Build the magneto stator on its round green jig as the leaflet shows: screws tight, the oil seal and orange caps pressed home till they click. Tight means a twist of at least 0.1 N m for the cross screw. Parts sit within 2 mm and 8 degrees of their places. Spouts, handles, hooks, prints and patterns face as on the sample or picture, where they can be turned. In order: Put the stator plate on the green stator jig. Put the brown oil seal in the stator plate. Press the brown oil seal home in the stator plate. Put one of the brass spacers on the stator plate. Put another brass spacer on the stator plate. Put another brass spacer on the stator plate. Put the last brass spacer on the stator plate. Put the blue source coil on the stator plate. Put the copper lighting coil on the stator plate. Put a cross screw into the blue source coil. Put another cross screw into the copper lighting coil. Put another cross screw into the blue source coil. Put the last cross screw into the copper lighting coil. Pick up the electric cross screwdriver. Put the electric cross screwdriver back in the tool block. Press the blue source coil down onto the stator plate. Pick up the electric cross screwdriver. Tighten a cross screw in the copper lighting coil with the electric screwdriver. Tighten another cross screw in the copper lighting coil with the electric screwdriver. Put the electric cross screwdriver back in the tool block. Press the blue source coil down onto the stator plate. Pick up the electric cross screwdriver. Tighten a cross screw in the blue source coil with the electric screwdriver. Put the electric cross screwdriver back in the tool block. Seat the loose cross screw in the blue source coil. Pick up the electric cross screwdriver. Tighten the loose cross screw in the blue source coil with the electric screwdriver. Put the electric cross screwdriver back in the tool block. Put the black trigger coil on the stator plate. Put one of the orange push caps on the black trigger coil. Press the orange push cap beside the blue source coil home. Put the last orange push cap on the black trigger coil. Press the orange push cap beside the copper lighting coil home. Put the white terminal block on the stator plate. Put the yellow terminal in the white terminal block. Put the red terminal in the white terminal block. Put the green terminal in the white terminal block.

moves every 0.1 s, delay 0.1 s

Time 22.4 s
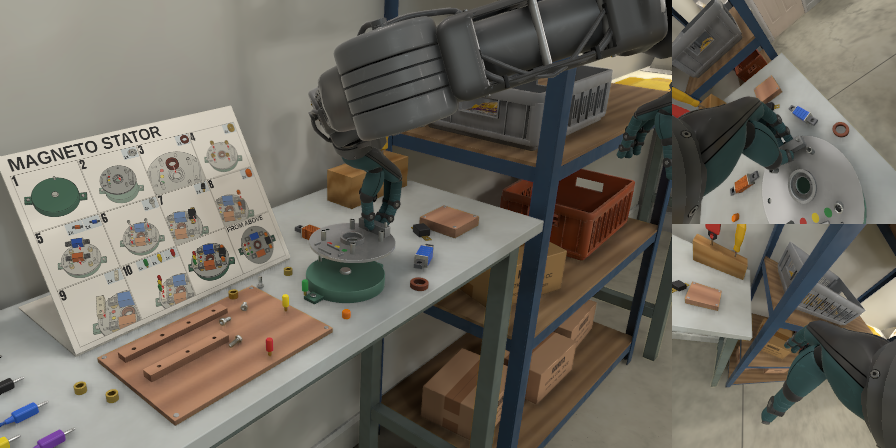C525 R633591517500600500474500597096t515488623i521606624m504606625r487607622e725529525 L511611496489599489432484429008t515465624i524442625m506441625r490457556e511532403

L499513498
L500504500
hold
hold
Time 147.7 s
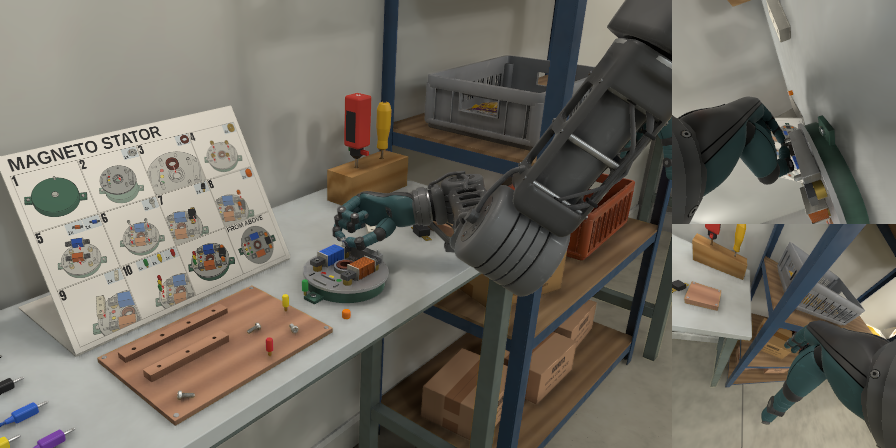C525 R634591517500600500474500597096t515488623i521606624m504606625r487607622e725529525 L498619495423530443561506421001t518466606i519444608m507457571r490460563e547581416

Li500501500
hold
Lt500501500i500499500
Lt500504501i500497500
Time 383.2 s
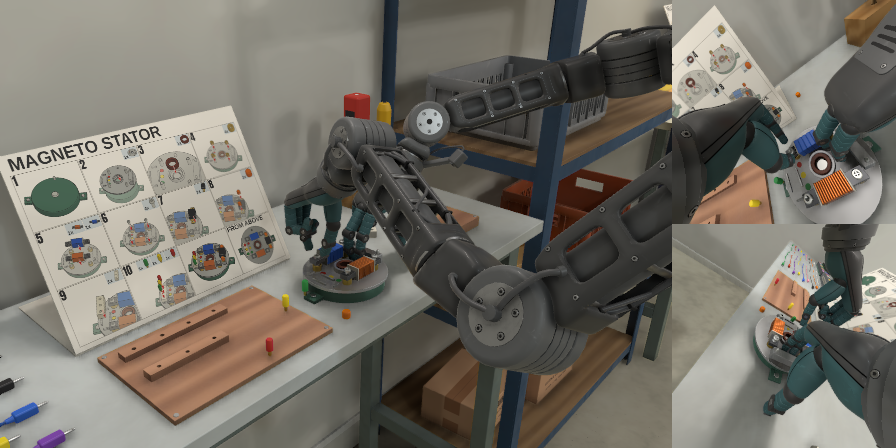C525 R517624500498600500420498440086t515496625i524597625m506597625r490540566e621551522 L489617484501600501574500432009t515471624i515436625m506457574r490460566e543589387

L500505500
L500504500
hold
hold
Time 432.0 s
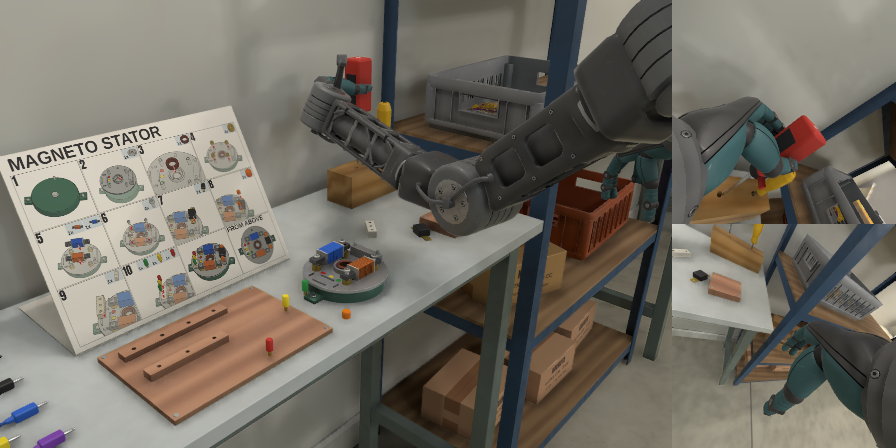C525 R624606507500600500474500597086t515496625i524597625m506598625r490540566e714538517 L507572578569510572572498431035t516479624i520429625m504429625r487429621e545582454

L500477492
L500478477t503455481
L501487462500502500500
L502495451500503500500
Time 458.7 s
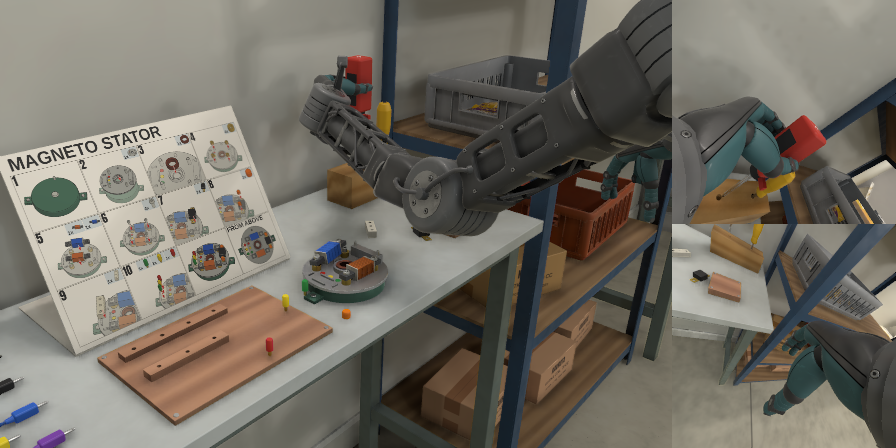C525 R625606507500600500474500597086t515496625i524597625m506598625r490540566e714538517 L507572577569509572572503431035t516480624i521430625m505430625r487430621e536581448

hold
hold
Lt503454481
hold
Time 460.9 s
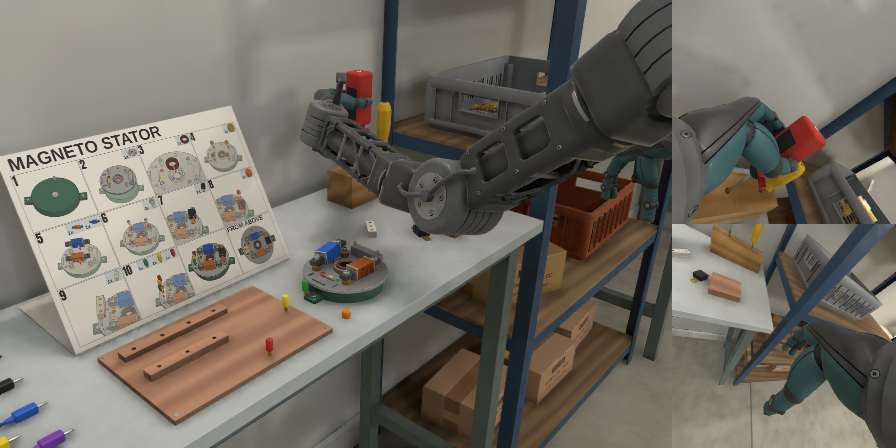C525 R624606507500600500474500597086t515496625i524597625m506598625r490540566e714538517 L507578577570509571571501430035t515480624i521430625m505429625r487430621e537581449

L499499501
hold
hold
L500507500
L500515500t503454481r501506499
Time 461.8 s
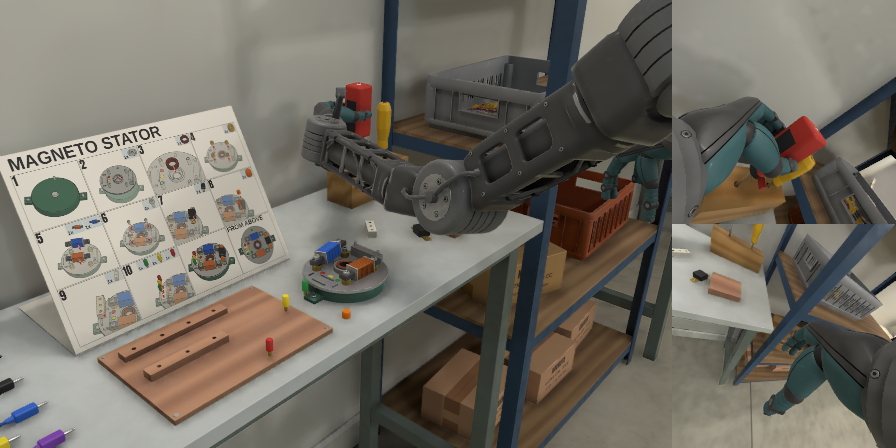C525 R624606507500600500474500597086t515496625i524597625m506598625r490540566e714538517 L507587578570509571571501430035t515480624i521430625m505429625r488429622e540581451

L500508500
L499505500
hold
L500500501
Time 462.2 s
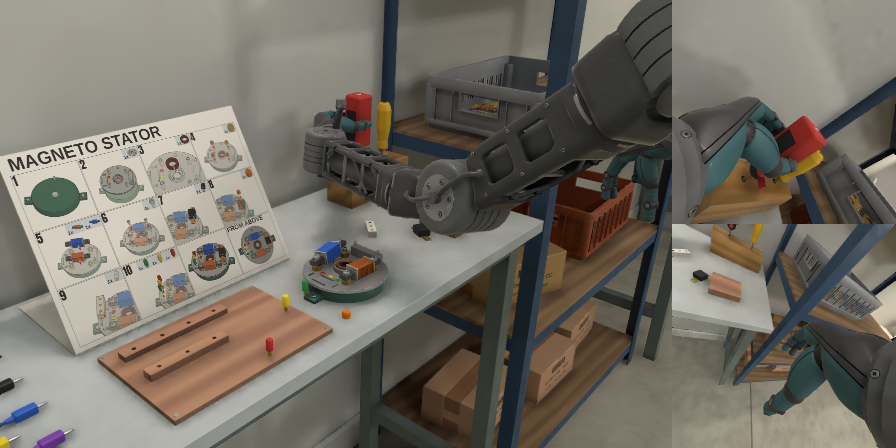C525 R624606507500600500474500597086t515496625i524597625m506598625r490540566e714538517 L507591578570509571571501430035t515480624i521430625m505429625r488429622e540581451

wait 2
L500500500t502464488i499520494m500510497r500505499
Lt500487498i500507499m500504499r500502500
Lt500501500i500499500m500499500r500499500
Lt500503500i500497500m500497500r500497500
Lt500504499i500495500m500495500r500494500
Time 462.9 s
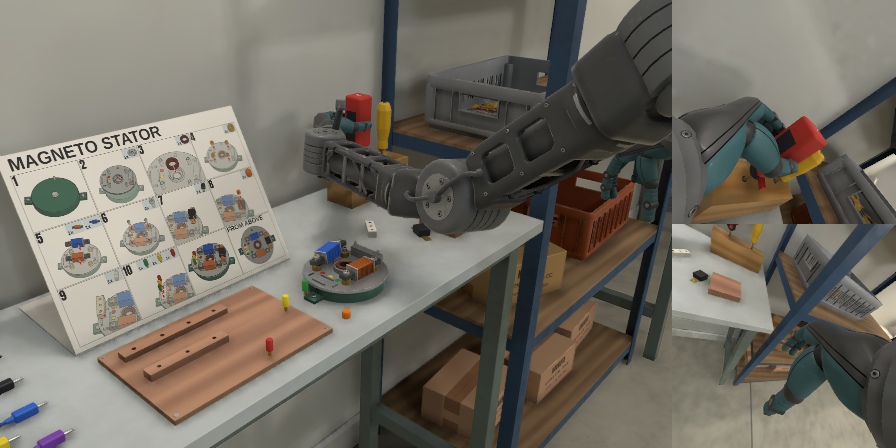C525 R624606507500600500474500597086t515496625i524597625m506598625r490540566e714538517 L507591578570509571571501430039t515483625i521429625m504428625r488428622e540581451

Lt500513499i500484500m500485500r500486500
Lt500509500i500488500m500490500r500490500
Lt500504500i500494500
Lt500498500i500501500
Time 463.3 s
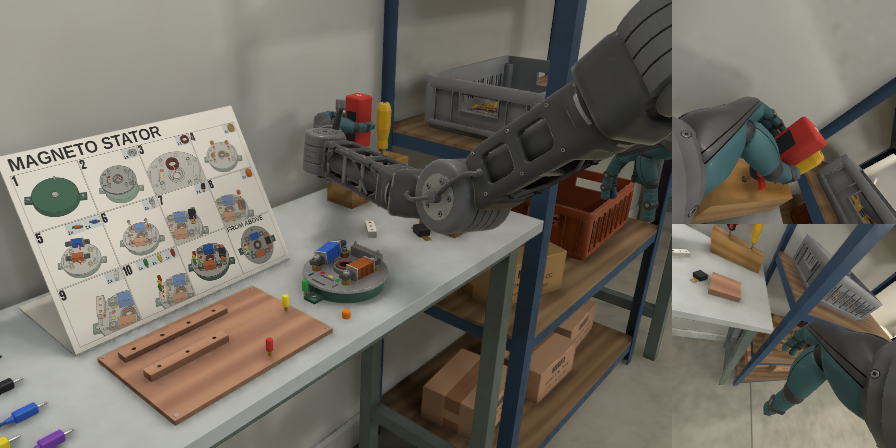C525 R624606507500600500474500597086t515496625i524597625m506598625r490540566e714538517 L507590578570509571571501430062t515493624i521415625m504416626r488416622e540581451

hold
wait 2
L499500499
L493500494
L486500487
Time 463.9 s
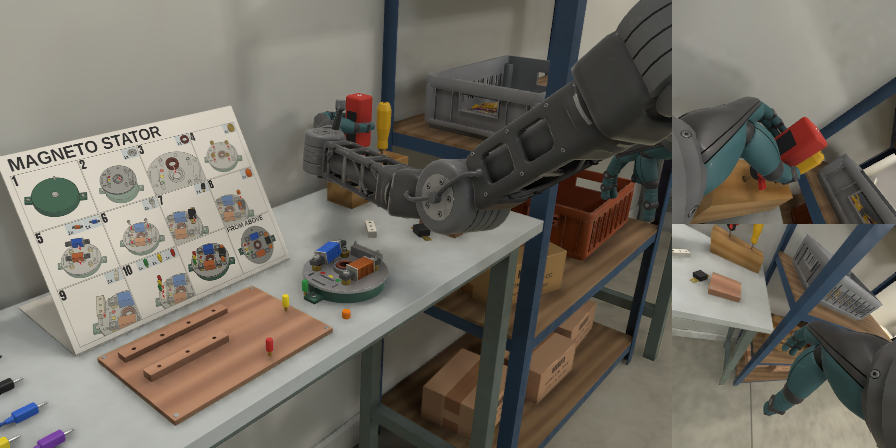C525 R624606507500600500474500597086t515496625i524597625m506598625r490540566e714538517 L506591577570509571571501430059t515490624i521417625m504416625r487416622e540581451

L482501482
L481501480
L482500482
L486500486
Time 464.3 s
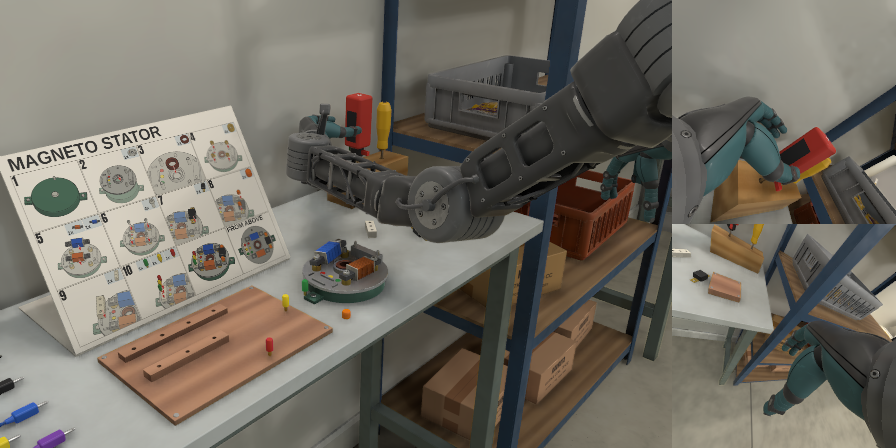C525 R624606507500600500474500597086t515496625i524597625m506598625r490540566e714538517 L498591569570510571571501430059t515490624i521417625m504416625r487416622e536583446

L492500492
hold
L500500500
hold
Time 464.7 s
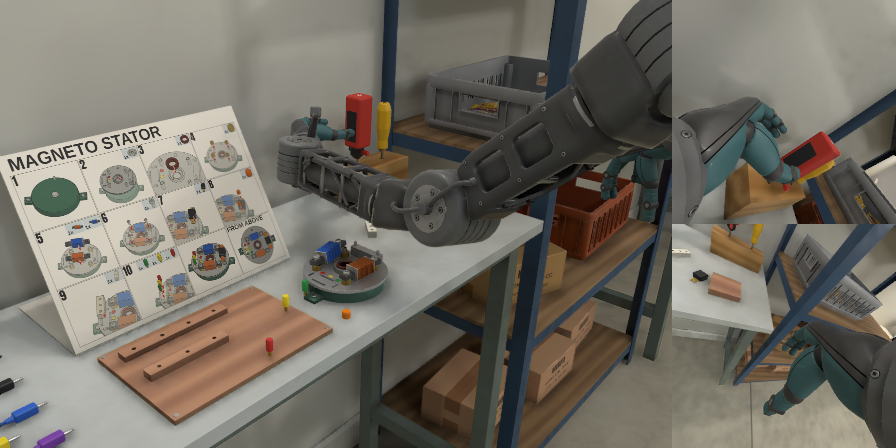C525 R624606507500600500474500597086t515496625i524597625m506598625r490540566e714538517 L496591567570509571571501430059t515490624i521417625m504416625r487416622e536583445

hold
Lt500502501i499497501m500505498r500501499
Lt500509501i498489501m500519489r500515495
Lt500516500i496483499m501536469r501536479
Lt501518498i496483497m501531461r502541456
Lt501513498m502518463r503526453
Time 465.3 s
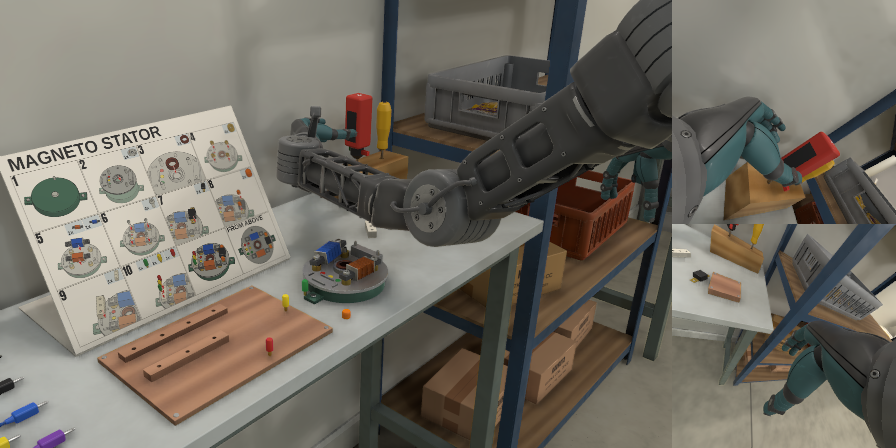C525 R624606507500600500474500597086t515496625i524597625m506598625r490540566e714538517 L496591567570509571571501430063t515503625i518402626m505446604r488444608e536583445

Lr502508471
Li499498500r501501490
Lm500501497r500499495
hold
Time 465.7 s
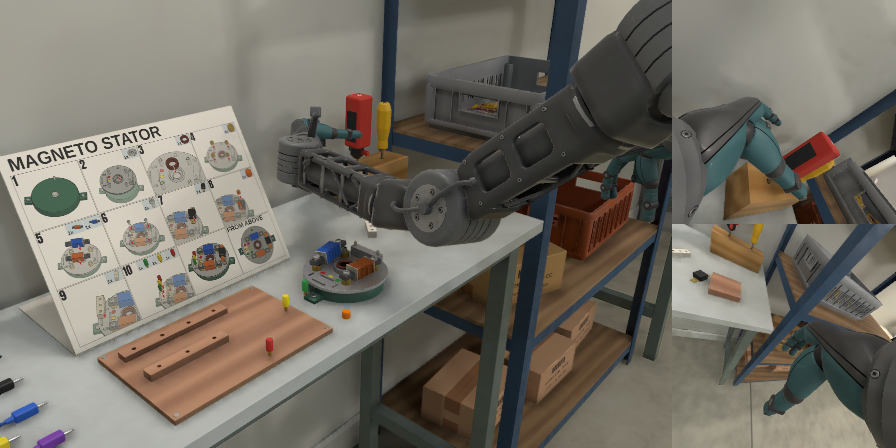C525 R624606507500600500474500597086t515496625i524597625m506598625r490540566e714538517 L496591567570510571571501430072t516512623i515394623m506456575r491461570e536583445

hold
L500488495498500502500t500493502i500512502
L499478489495500504500t500488502i500517502e486503478
L499481479490500507500i500515501e478502465
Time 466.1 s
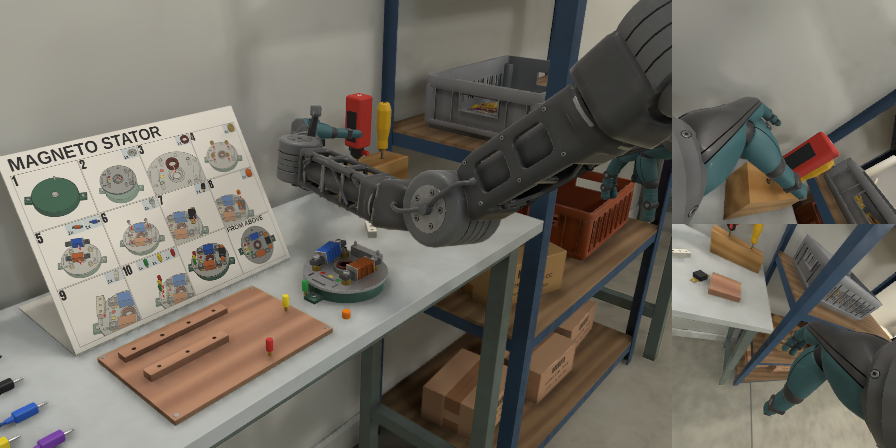C525 R625606507500600500474500597086t515496625i524597625m506598625r490540566e714538517 L496587566569512571571501430065t516509624i515401625m506457574r490460566e533584441

L500491471486500509500t499489500i500511500
L502496467485500511500t499492499i500511500
L502497467485500511500t500492499i500511500
L501497468485500511500t500490500i500511500
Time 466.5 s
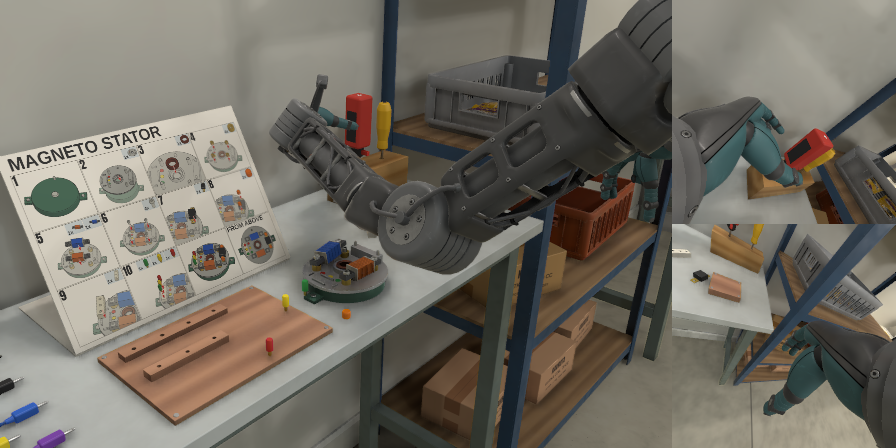C525 R624606507500600500474500597086t515496625i524597625m506598625r490540566e714538517 L497584554566536566572498430042t515495625i515418626m506457574r490460566e522582423

L500497469485499511500t500489500i500512500
L500498468485500511500t500489500i500512500
L501498468484500511500t500490500i500506500
L501497469484500511500t500490500i500504500
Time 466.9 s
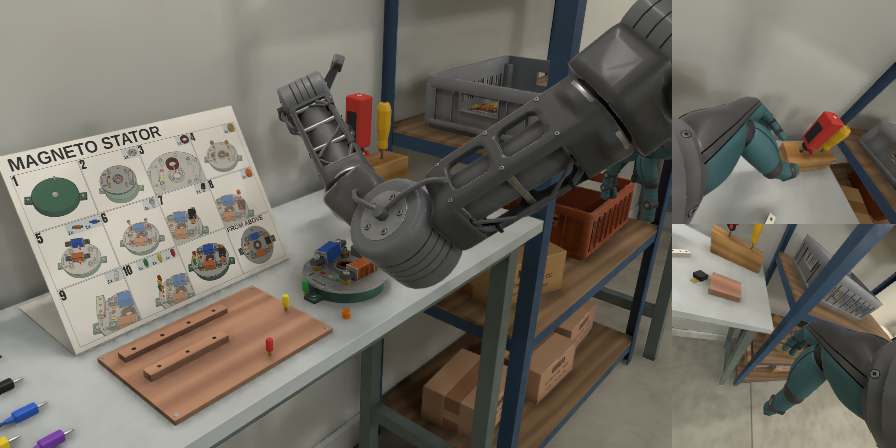C525 R624606507500600500474500597086t515496625i524597625m506598625r490540566e714538517 L497584540557560556573494432023t515482624i515432626m506457574r490460566e514576411

L501497469484500511500t500490500
L500498469484500511500t500492498i501513497m500500499r500500499
L500498469484500510500t500497500i500501500m500499500r500501500
L501497469483500509500t500499500
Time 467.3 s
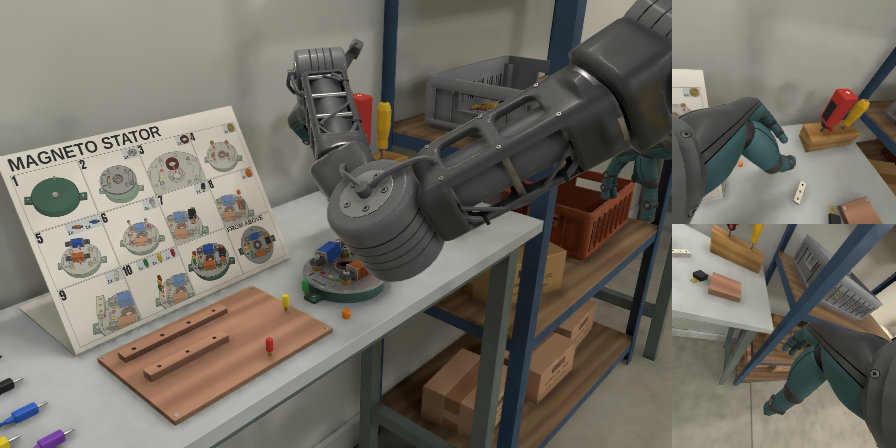C525 R624606507500600500474500597086t515496625i524597625m506598625r490540566e714538517 L497583526545580540575491434008t515471624i516440624m506457574r490460566e508567403

L502498469483500509500m500500501r500500501
L502500469483500510500
L501503470483500510500
L501510470484500510500
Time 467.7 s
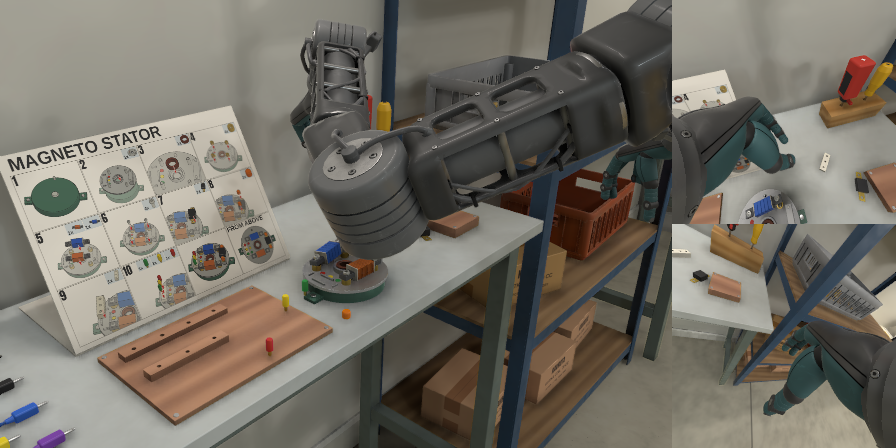C525 R624606507500600500474500597086t515496625i524597625m506598625r490540566e714538517 L497583512532593519577486438010t515471624i516436626m506456575r490460566e504557398

L502518471484500509500
L502526477487500507500
L501530485491500505500
L501532492
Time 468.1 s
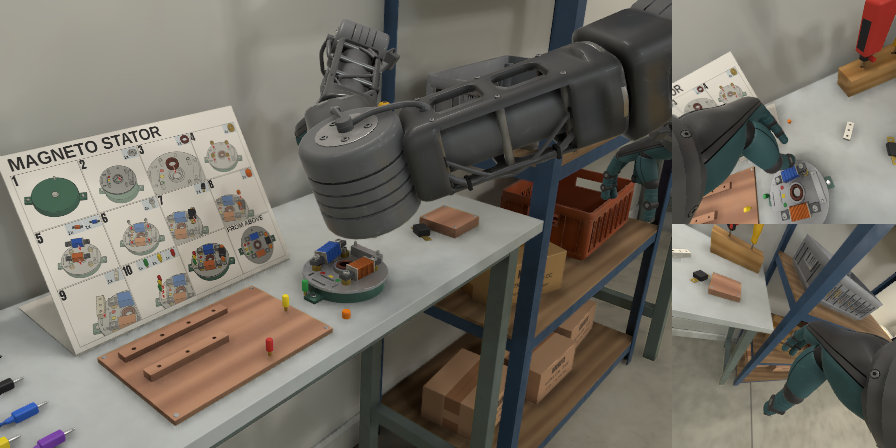C525 R624606507500600500474500597086t515496625i524597625m506598625r490540566e714538517 L497592501520598499579483441010t515471624i516435626m506457575r490460567e503553395

L501532496498500501500
L501532498
L501530500
L501528500
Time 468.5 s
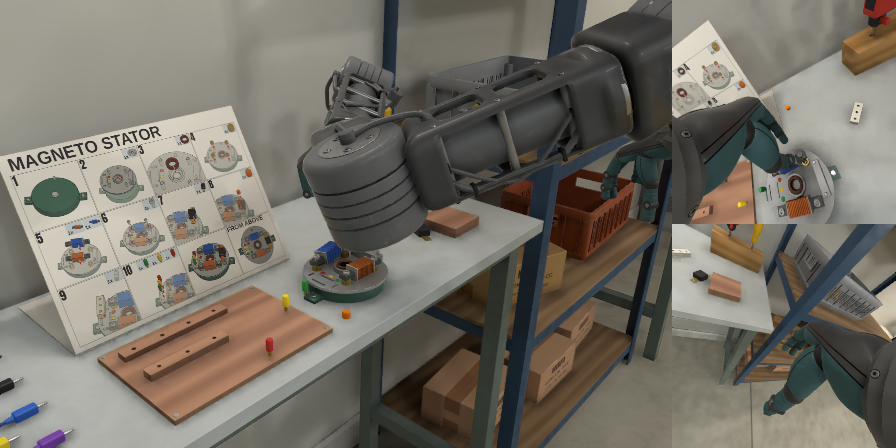C525 R624606507500600500474500597086t515496625i524597625m506598625r490540566e714538517 L497606499519598496579483442010t515471624i516435626m506457575r490460567e505558394

L500524500
L500515500
hold
hold
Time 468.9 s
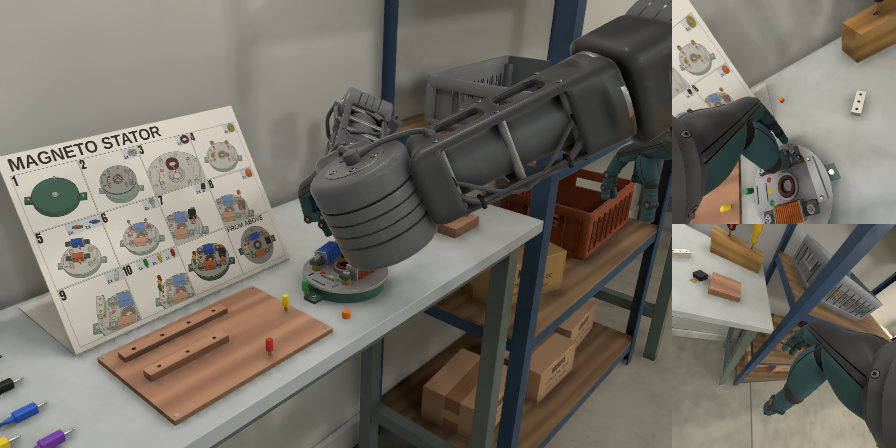C525 R624606507500600500474500597086t515496625i524597625m506598625r490540566e714538517 L497614499519598496579482442010t515471624i516435626m506457575r490460567e506561394

hold
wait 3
L500497500
L500494500
hold
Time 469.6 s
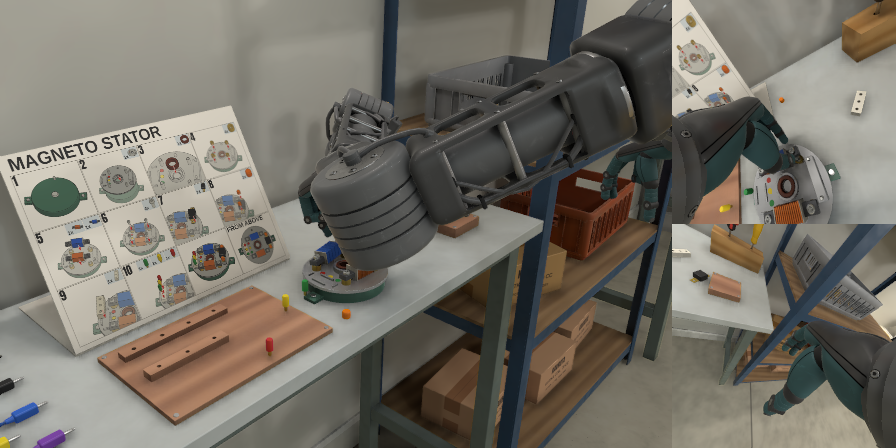C525 R624606507500600500474500597086t515496625i524597625m506598625r490540566e714538517 L497613499519598496579483442010t515471624i516435626m506457575r490460567e506560394

hold
L500500500
hold
hold
L500500501500501500500e505511500
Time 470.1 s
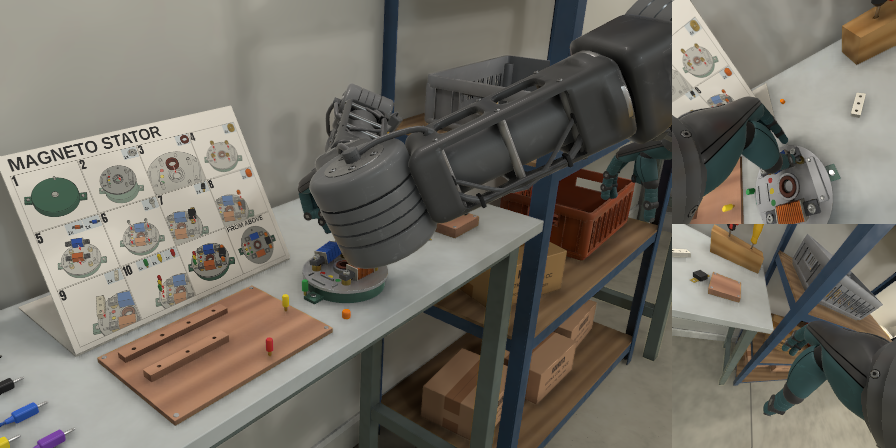C525 R624606507500600500474500597086t515496625i524597625m506598625r490540566e714538517 L497613499519598496579483442010t515471624i516435626m506457575r490460567e506560394

Le513525501
Le519533502
L501500500e521534504
L501500501e522533506
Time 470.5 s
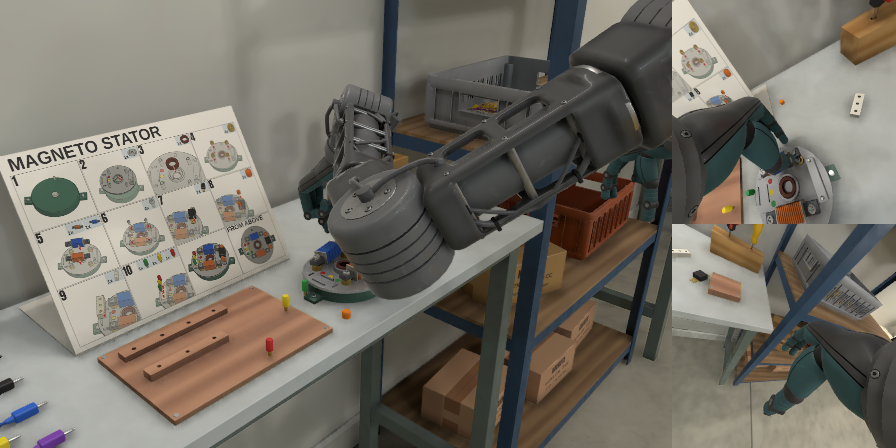C525 R624606507500600500474500597086t515496625i524597625m506598625r490540566e714538517 L497613499519598496579483441010t515471624i516435626m506457575r490460567e513572395

L501499501e524532509
Le526530510
L500499501e526528512
Le527526514
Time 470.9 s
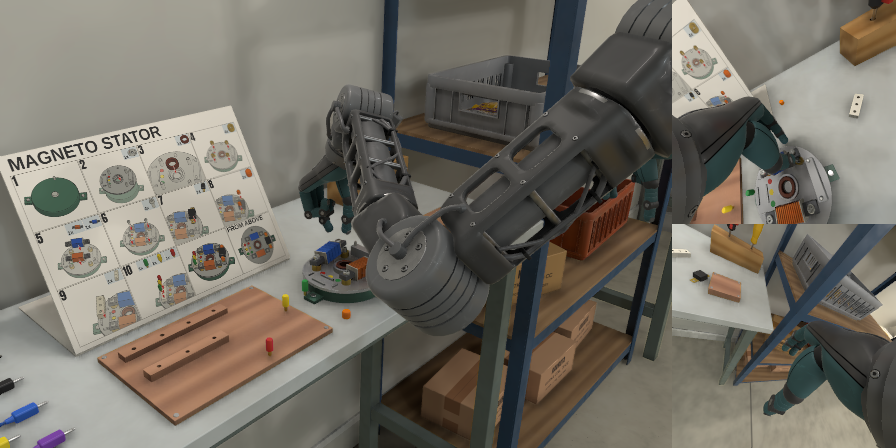C525 R624606507500600500474500597086t515496625i524597625m506598625r490540566e714538517 L497612499519598496579482441010t515471624i516435626m506457575r490460567e523585399

Le528525515
Le524520514
hold
hold
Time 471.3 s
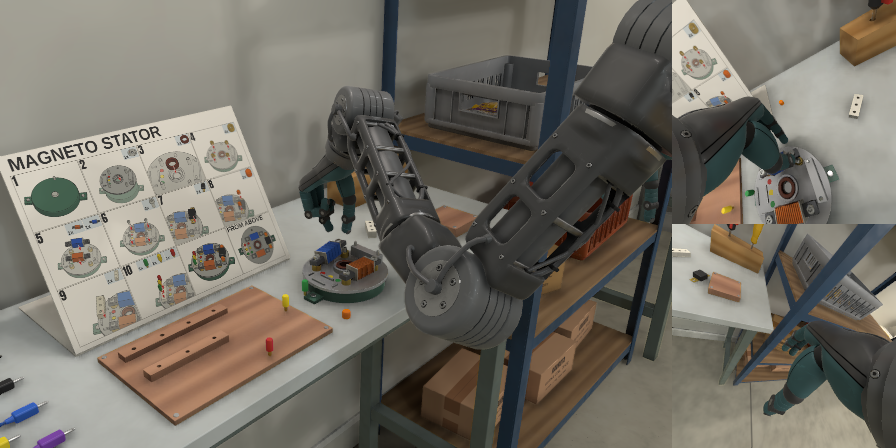C525 R625606507500600500474500597086t515496625i524597625m506598625r490540566e714539517 L497613499519598496579482441010t515471624i516435626m506457575r490460567e533593404

hold
hold
L501500501
Li499499500
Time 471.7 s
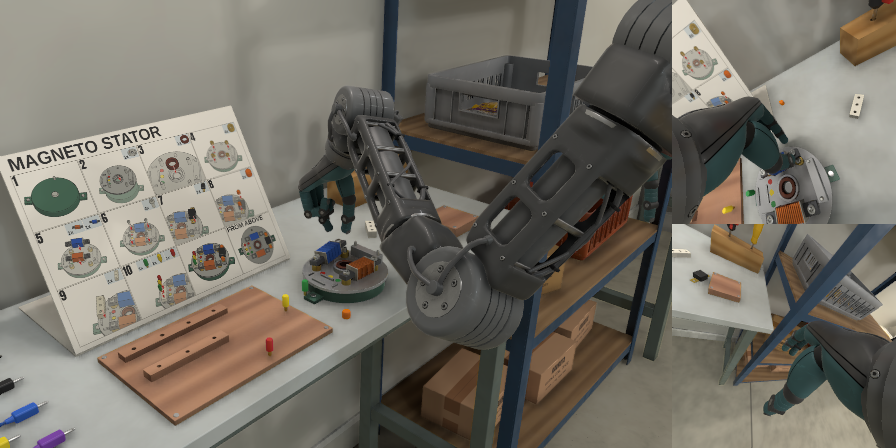C525 R624606507500600500474500597086t515496625i524597625m506598625r490540566e714538517 L497613499519598496579482441010t515471624i516435626m506457575r490460567e532593404

Lt500507501i500490501m500500507
Lt500521502i502476502m499490529
Lt500533500i506466500m498463546
Lt500533498i506472498m498441540
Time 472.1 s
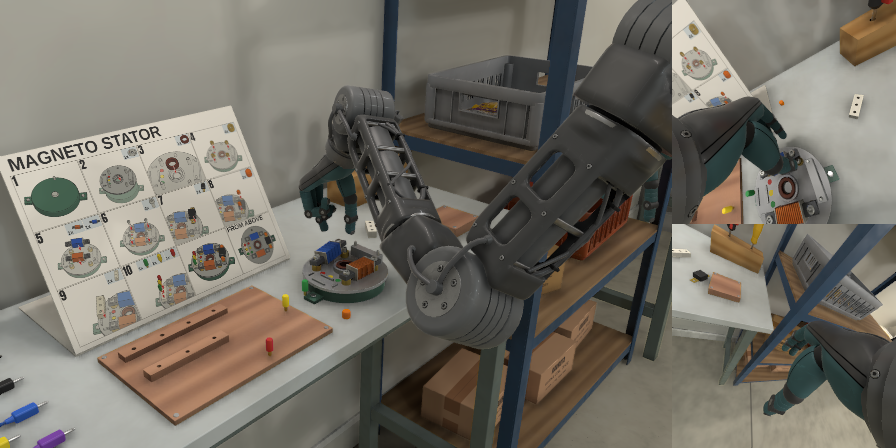C525 R624606507500600500474500597086t515496625i524597625m506598625r490540566e714538517 L497613499519598496579482441046t515490626i518412628m505447606r490460567e532593405

Lt500522497i506483497m501455521
Li504493498m502473503
Lm502489499
Lm501493499
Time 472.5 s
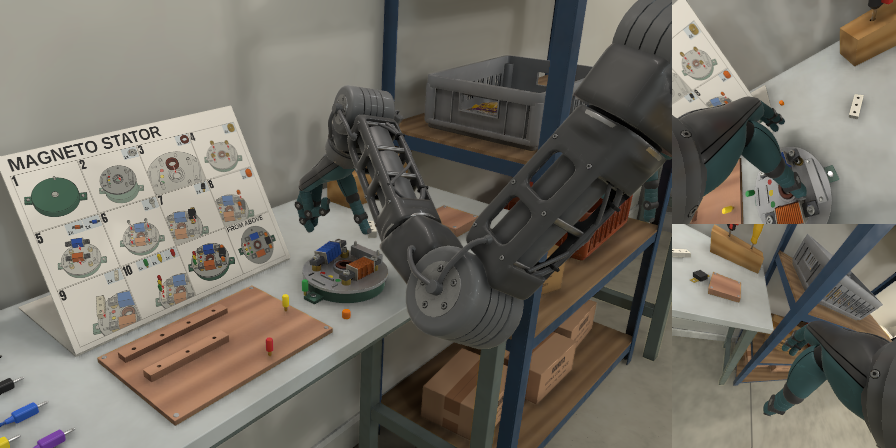C525 R624606507500600500474500597086t515496625i524597625m506598625r490540566e714538517 L497613499519598496579482441096t515512623i524395624m506397626r490460567e532593405

L500500499t500491501i500511501m500510500
L499500498t500484501i500512501m500512500
L498499497t500485501i500512500m500512500
L497499497t500488500i500510500m500512500
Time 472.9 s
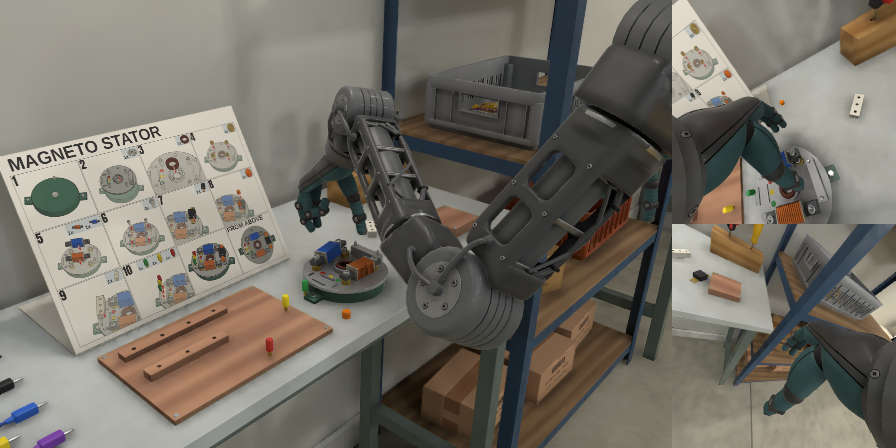C525 R624606507500600500474500597086t515496625i524597625m506598625r490540566e714538517 L497612498519598496579482441076t515498624i524407626m506407625r490460567e532593404

L498500497t500487500i500511500m500512500
L498500496t500486500i500512500m500512500
L498499496t500488500i500511500m500512500
L497499497t500490500i500511500m500511500
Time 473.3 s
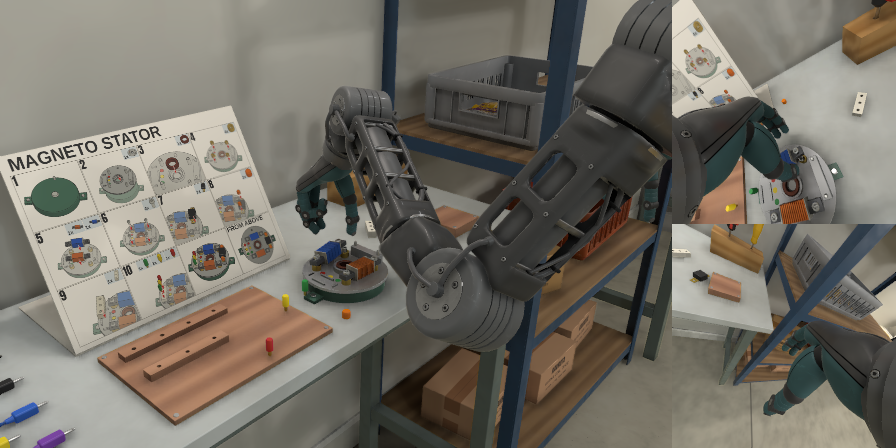C525 R624606507500600500474500597086t515496625i524597625m506598625r490540566e714538517 L496612497519598496579482441046t515483624i524421626m506422626r490460567e532593403

L498499497t500493499i499504499m500505499r500500499
L498499497t500501500i500503500m500503500
L498499496t501495499i500505499m500504499
L498500497t502480495i499513498m500512497r500500497
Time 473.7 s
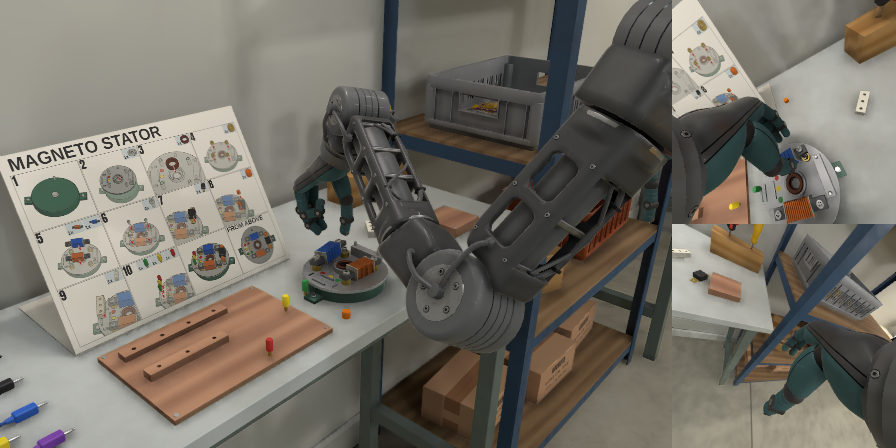C525 R624606507500600500474500597086t515496625i524597625m506598625r490540566e714538517 L495612495519598496579482441035t515478624i524428625m506429625r490460566e532593402

L498500497t500497500i500501500m500502500r500500501
L498500497t499505501m500496501r500500501
L498501497
hold
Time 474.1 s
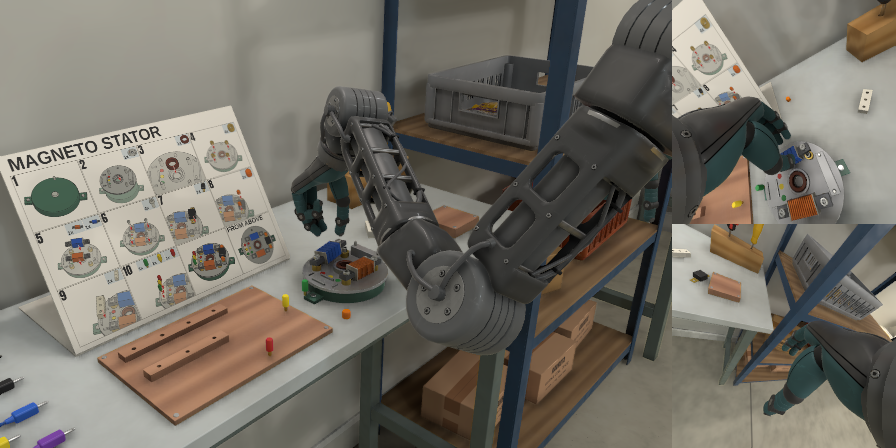C525 R624606507500600500474500597086t515496625i524597625m506598625r490540566e714538517 L494612494519598496579483441030t515475624i524430625m506430625r490460566e532593401

L499502498
L499502498
L499502498
L499502499
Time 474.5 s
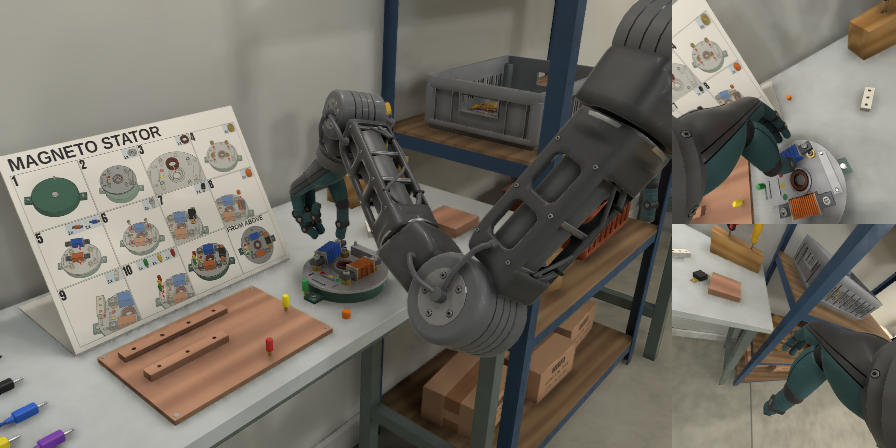C525 R624606507500600500474500597086t515496625i524597625m506598625r490540566e714538517 L494613493519598496579482441032t515477624i524429625m506429625r490460566e532593400

L499503499
L499503498
L499502498
L499502498
